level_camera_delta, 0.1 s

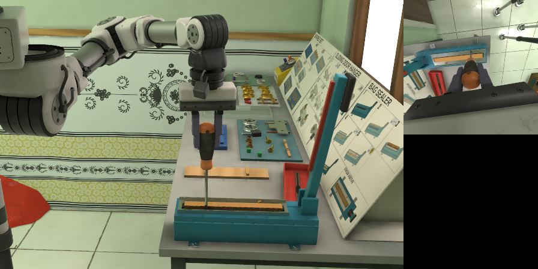R 15 371 933, 1 100 0, -100 1 -8, 31. Base. Camera 1423, 0 36 93, 100 -1 0

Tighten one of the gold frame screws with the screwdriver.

R499502500500528501491
